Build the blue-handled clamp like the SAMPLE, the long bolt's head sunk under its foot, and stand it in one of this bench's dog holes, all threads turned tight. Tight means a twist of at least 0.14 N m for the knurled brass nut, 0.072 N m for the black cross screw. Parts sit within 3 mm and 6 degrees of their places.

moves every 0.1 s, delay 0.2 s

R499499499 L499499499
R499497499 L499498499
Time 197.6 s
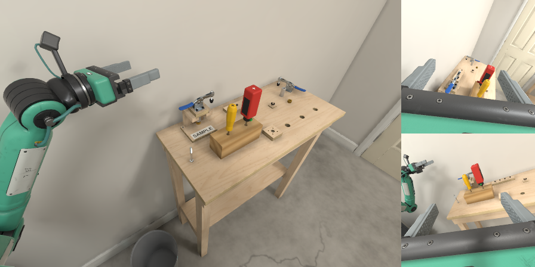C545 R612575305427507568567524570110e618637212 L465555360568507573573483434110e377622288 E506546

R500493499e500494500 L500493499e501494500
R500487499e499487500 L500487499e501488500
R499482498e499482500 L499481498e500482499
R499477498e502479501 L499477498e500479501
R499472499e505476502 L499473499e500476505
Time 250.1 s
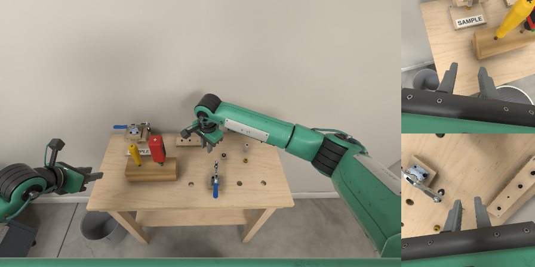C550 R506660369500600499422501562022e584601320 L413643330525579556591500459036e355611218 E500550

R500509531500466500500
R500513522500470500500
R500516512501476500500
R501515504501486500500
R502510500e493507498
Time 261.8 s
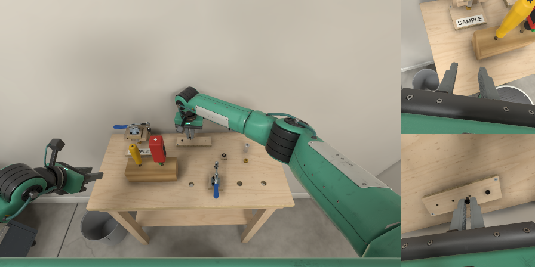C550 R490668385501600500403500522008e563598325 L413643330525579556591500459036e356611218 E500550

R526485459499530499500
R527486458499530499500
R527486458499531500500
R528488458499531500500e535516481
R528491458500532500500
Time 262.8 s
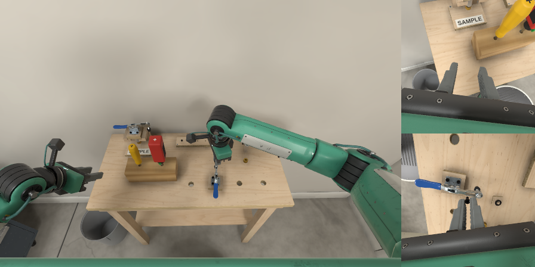C550 R517657343500600500486500599008e602612305 L413643330525579556591500459036e355611218 E500550

R503519496500509500500
R501513498
R501506499501500500500
hold
hold
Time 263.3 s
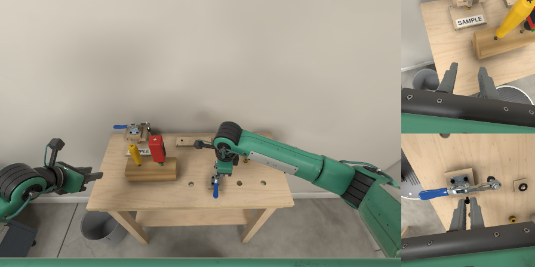C550 R519666339501600500509500600008e604616301 L413643330525579556591500459036e355611218 E500550

R499503500500500502500
R498508501500500504500
R499512501
R499513501500500502500
R500511500
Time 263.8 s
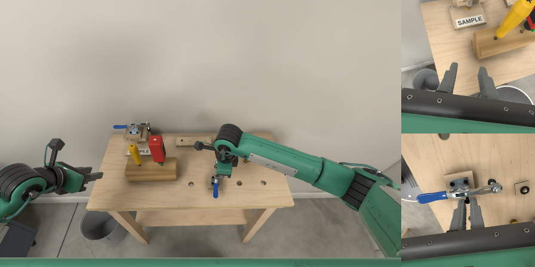C550 R519669340497600500509500600008e604618300 L413643330525579556591500459036e355611218 E500550

R501507499
R501503499
R500501499
R500501499
R501502499
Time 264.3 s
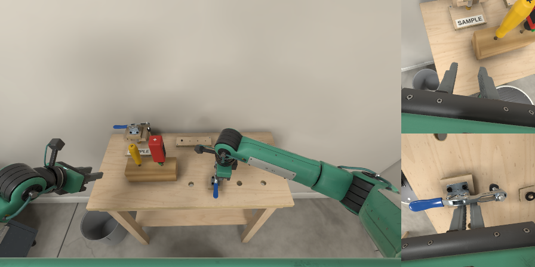C550 R518673340496600500509500600008e604619299 L413643330525579556591500459036e355611218 E500550

hold
R501501499
hold
hold
hold
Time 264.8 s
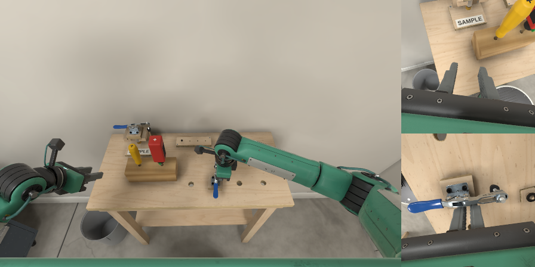C550 R518675340496600500509500600008e604619298 L413643330525579556591500459036e355611218 E500550

R501500499
R501501499500500500510
R501500499500500500508
hold
hold
hold
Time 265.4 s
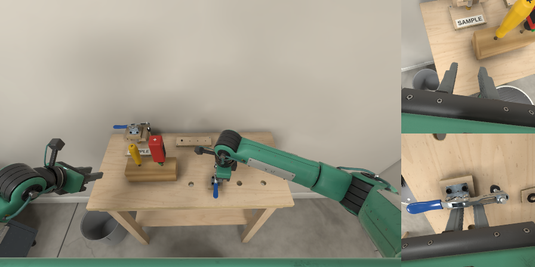C550 R518675340496600500509500600016e604619298 L413643330525579556591500459036e355611218 E500550

R501496499
R501491499e500500499
R503483499
R504476499500498500500
R504472502500490500500
R500472507500481500506
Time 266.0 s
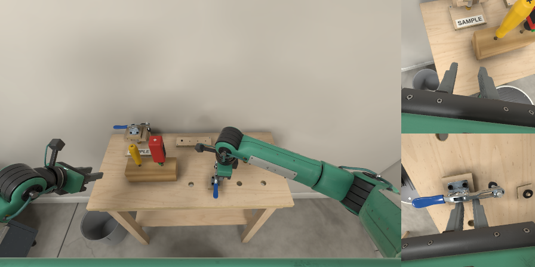C550 R519668340496600500508500600016e605618299 L413643330525579556591500459036e355611218 E500550

R491477516499474500500
R482483526499469500500
R475489533499469500500
R470494536499471501500
R468497536500471502500
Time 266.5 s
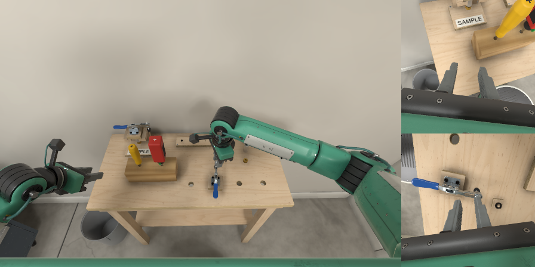C550 R512658351497600497460501592022e597608311 L413643330525579556591500459036e355611218 E500550

R468499536502472502500
R468500536503472502500e457489517
R468501536503472501500
R467503536503473500500
R467505534503473499500
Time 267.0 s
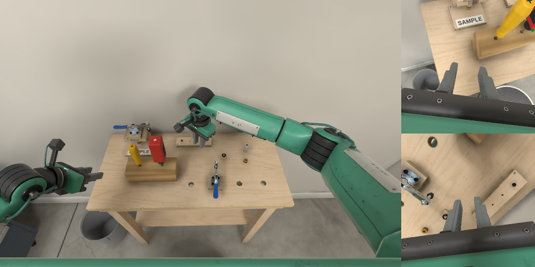C550 R494658372496600497419499558022e574600323 L413643330525579556591500459036e355611218 E500550

R470509531503471499500
R475514527503471499500
R484519518502475499500
R492522510502480499500
R497519504501488499500
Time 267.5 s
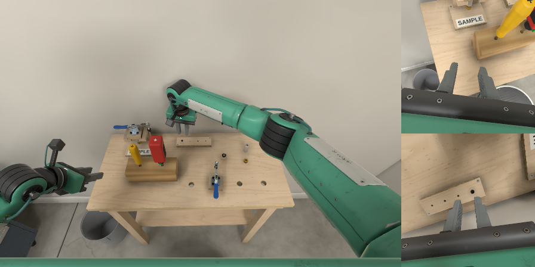C550 R480664388499600499400500510022e547593326 L413644330525579556591500459036e356611218 E500550

R500512500
R501505498
hold
hold
hold
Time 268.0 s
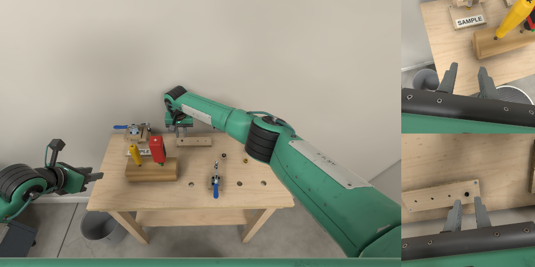C550 R478671389501600499400501499022e542594324 L413643330525579556591500459036e356611218 E500550

R501502499
R502506499
R502509498
R502510498
R502509498
R502507499
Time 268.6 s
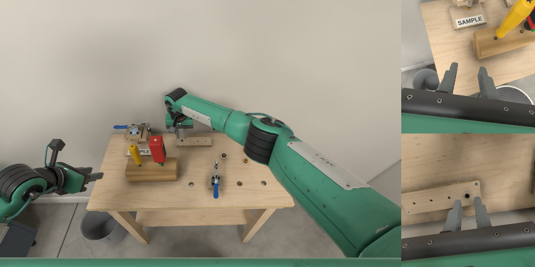C550 R479674389501600499400501499022e540596323 L413643330525579556591500459036e356611218 E500550

R501504499
R501502498
R501500498
hold
R501498499500500500478
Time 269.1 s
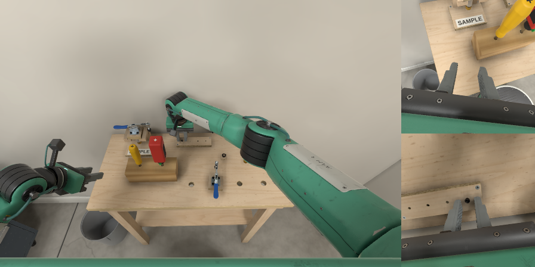C550 R479678389501600499400501499022e539596322 L413643330525579556591500459036e356611218 E500550

hold
hold
hold
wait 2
R501495498
R501491498
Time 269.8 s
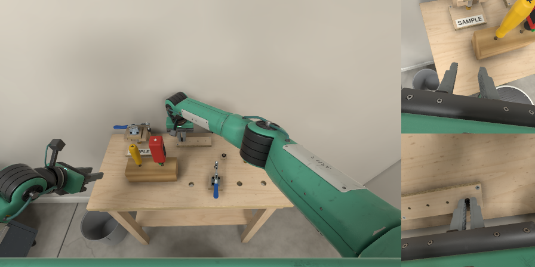C550 R479677389501600499400501499008e538596322 L413643330525579556591500459036e356611218 E500550

R502485497500502501500
R505479495500506501500
R512474488500512501500
R518471480499518502500e543504505
R524471473498522502500e549507501
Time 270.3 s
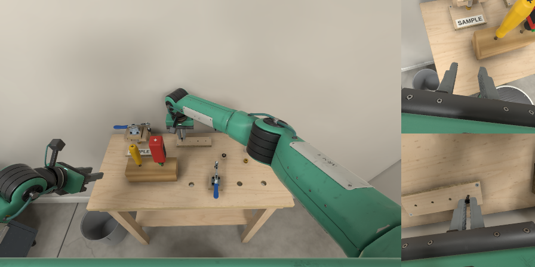C550 R480670388500600500400500506008e549595325 L413643330525579556591500459036e356611218 E500550

R528474467497525502500e549508498
R529480463496527501500
R530485461495528501500
R530490459496529500500
R530495458497530499500
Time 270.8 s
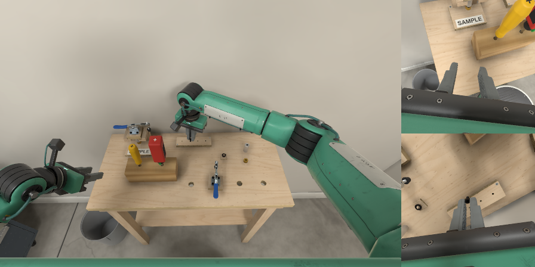C550 R493656371496600497413498549008e577599323 L413643330525579556591500459036e355611218 E500550

R529498458497530498500
R529500458498530497500e531517479
R529501458500530497500e530518477
R528503459502531497500e529517476
R525507463502532497500e523517476
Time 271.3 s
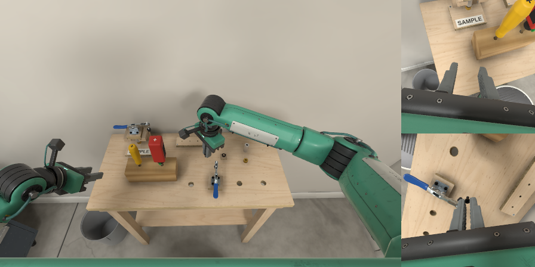C550 R508655349497600496453502588008e597608312 L413643330525579556591500459036e355611218 E500550

R520512469502532497500
R513519480501525498500
R507523490501517499500
R503519496
R501512499500502500500
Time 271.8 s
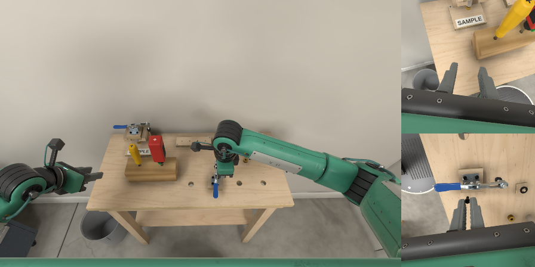C550 R518661334500600500504500600008e605616301 L413643331525579556591500459036e355611219 E500550

R501506500
hold
hold
hold
R499503499500500502500
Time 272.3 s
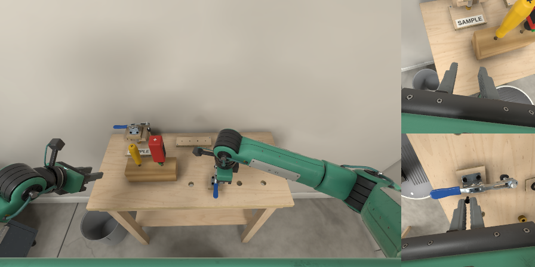C550 R519666334501600500509500600008e605617299 L413643330525579556591500459036e355611218 E500550

R498508499500500503500
R499512499
R499513499501500501500
R499510499
R500506499
R501503499
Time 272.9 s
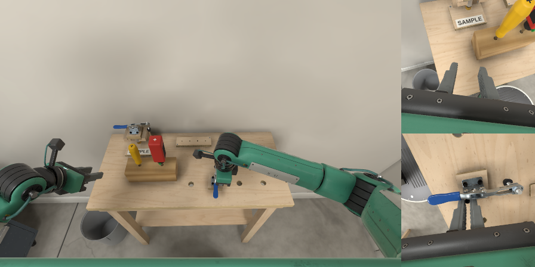C550 R518672333498600501509500600008e605619297 L413643330525579556591500459036e355611218 E500550

R501502499
R501502499
hold
R501501499
R501501499
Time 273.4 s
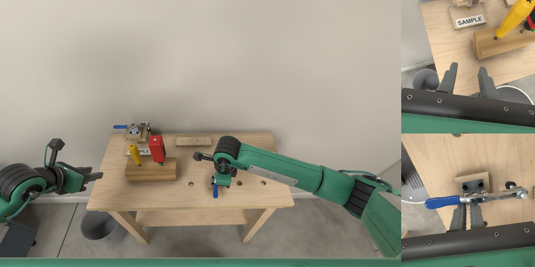C550 R518674333498600501509499600008e605620297 L413643330525579556591500459036e355611218 E500550

hold
R501500499
hold
hold
R501500499
R501500499500500501510 L502498499500501500524
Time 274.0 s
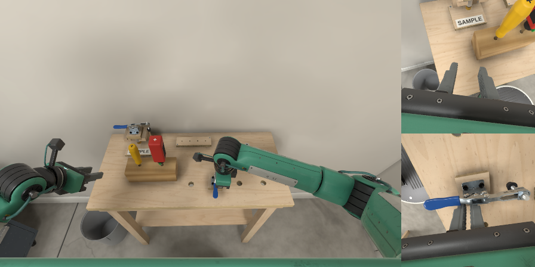C550 R518674333498600501509499600008e605620297 L413643330525579556591500459036e355611218 E500550

R501500499500500501508 L506496501500505504500
R501499499500500500500 L511493503501511508500
R501496500 L519487506501520513500
R501490500 L525483508502529516500
R503482499500500501500 L527481509502533517500
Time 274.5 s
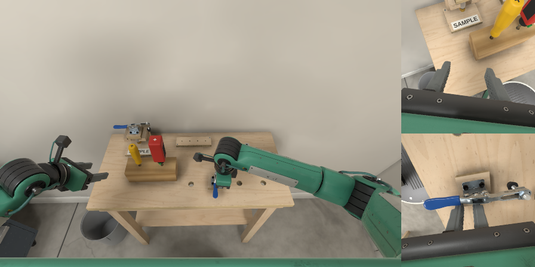C550 R518674334497600501509500600016e605620297 L418640332525581552582510444060e351608228 E500550

R505476498500500503500 L527480508502534516500e500496549
R506479498500500512500 L528479508502535515500e506502548
R507487499500499523540 L528479507502536514500e511505549
R510498499500498532540 L528479508502536515500
R512507501501498537540 L529480509501536515500
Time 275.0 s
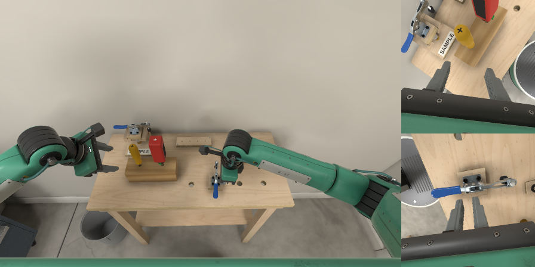C550 R520665333479598501508501600022e615617291 L432630337529588538525531408060e352605254 E500550

R511512503503499538528 L529480510501535515500
R509515505504501538500e520510450 L528480510500535515500
R503516505503503534500e504518458 L527481510500536515500
R498516504503504527500 L527481510499536515500e528484556
R494512503503503517500 L526483510498536515500e521465555
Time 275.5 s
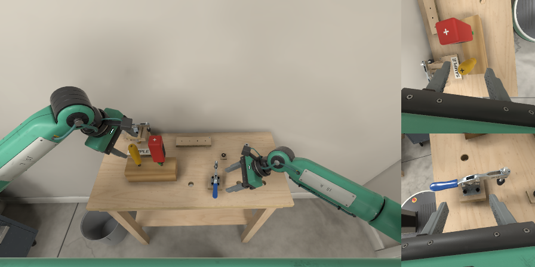C550 R524671335422563505507501600072e629621265 L447620343522595521453529417060e364605284 E500550

R493508501502501508500 L524484510498536514500e516450551
L521488509497536512500e516449543
R498501498 L518493507495536511500e517456535
L512501504495533508500e515473523
L508509502495528505500e511485514
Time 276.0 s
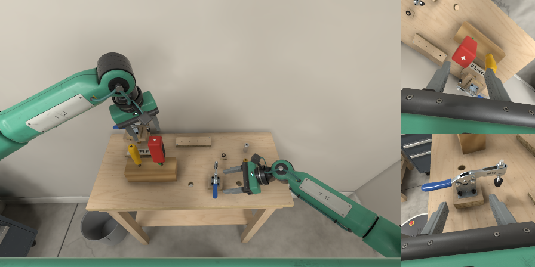C550 R522676336413549508509500600072e625627260 L460613348505600505406506468060e375582310 E500550

L503512500497518503500e505491507
L500509499499508501500e500494502
R500499499 L499505498
hold
hold
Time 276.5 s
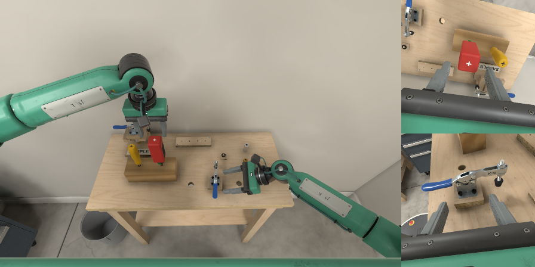C550 R522675336413549508509500600072e625627260 L462618349500600500400500496060e377576313 E500550

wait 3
R499499500 L499499499
hold
R499499499 L499499499
hold
hold
R496502499 L500505499
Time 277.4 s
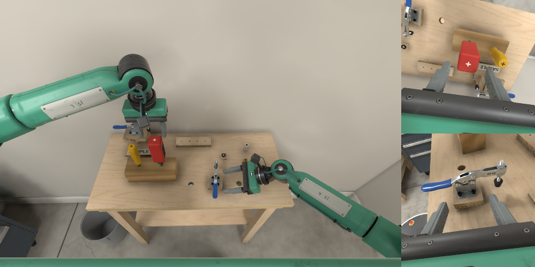C550 R522675336413549508509500600072e625627260 L462618349500600500400500496060e377577313 E500550

R491505500 L500511500500501500500
R486505500499500499500 L499517500
R482505500 L499522500499501500500
R482504501 L499525500499501500500
R483501501 L500524499
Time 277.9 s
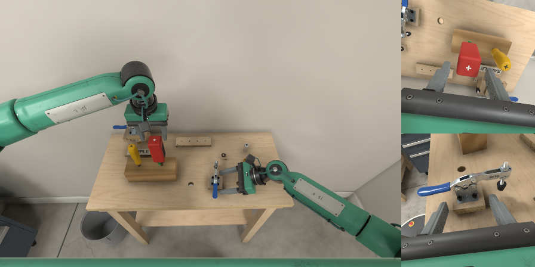C550 R515678337414550508509501600072e621629262 L462627349500600499400500497060e377580312 E500550

R488499500 L500524499
R493499499500500500460 L500524498
R497499499500500500460 L500520498
R499499499501500500460 L500515499
R500499499501500500490 L500509499
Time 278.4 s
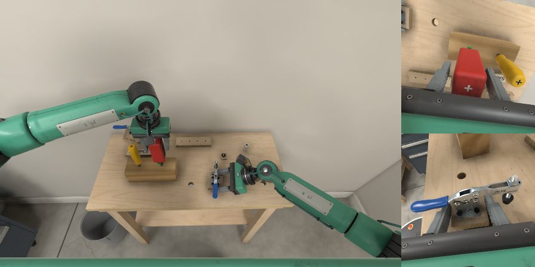C550 R510679337414550508509501600056e618631265 L462640349500600499400500498060e377585311 E500550

R500499499500500500490 L500505499
R500499499500500500490
hold
L500498499501501500460
L500499499501501500460
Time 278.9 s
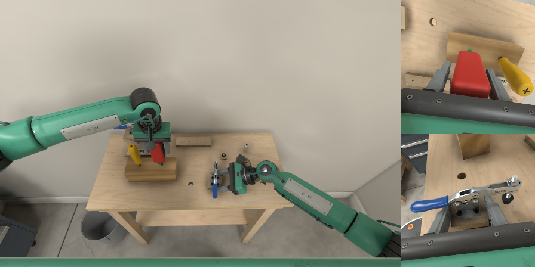C550 R510678337414550508509500600056e618631264 L462642349500600499400500498060e378587310 E500550

L500499499500500500460
L500499499500500500490
L500499499500500500490
L500499499500500500490
hold
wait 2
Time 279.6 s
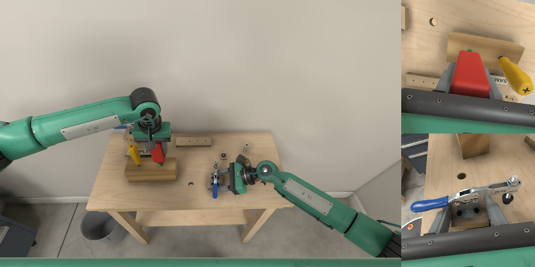C550 R510678337414550508509500600056e618631264 L462642349500600499400500498042e378587310 E500550

hold
L500494498
L500487498
L499477499
L500469499
L500466499
L502466499
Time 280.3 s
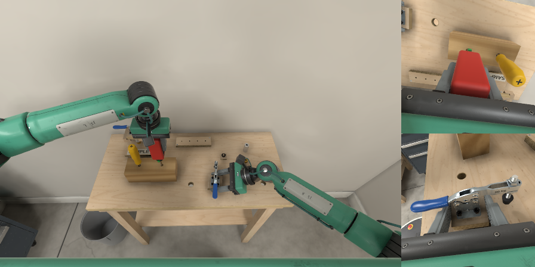C550 R510678337414550508509500600056e618631264 L462633349500600499400500499042e377583311 E500550

L510467498500499500500
L521468496500498500500
L534473494500498500500
L545479492500498500500
L550486492501498500500e540483526
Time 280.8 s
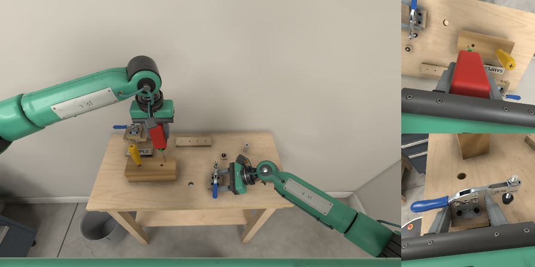C550 R510678337414550508509500600056e618631264 L471617348500600499400500496042e384577318 E500550

L551492492501497500500e542482524
L551498492500497500500
L551503491500498500500
L549508491501498500500
L546513492501498500500
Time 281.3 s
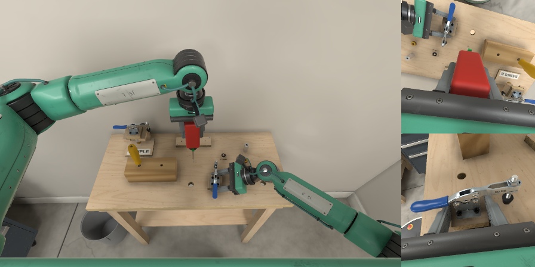C550 R510678337414550508509501600056e618631264 L498614344499600499400499492042e408572330 E500550

L535519493500498500500
L524523495
L511524497501499499500
L502523498
L499517499
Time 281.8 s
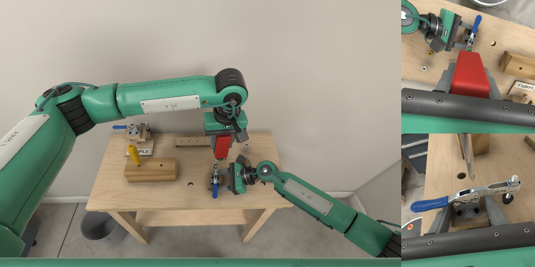C550 R510678337414550508509501600056e617631264 L516626341499600500401499488042e424578332 E500550

L498510499
L499503499
hold
hold
hold
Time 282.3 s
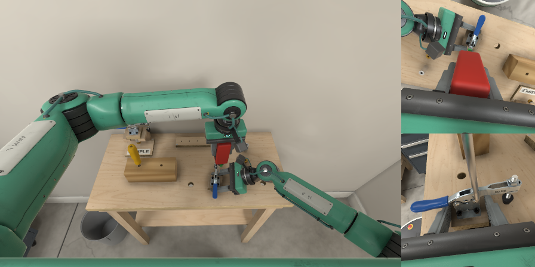C550 R510678337414550508509501600056e618631264 L516632341499600500401499488042e424581331 E500550

hold
L498498499
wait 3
L501501497
L503503496
L502504497
L500504498
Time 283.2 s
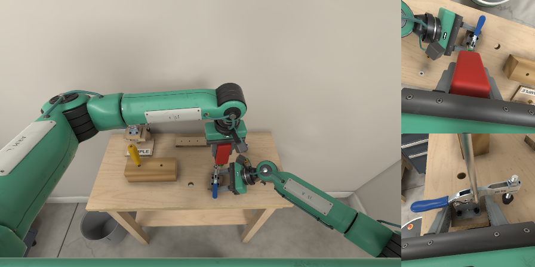C550 R510678337414550508509500600056e618631264 L516633340499600500401499488042e425581331 E500550

L499503498
L499502499
L499502499
L499501498
L499501498
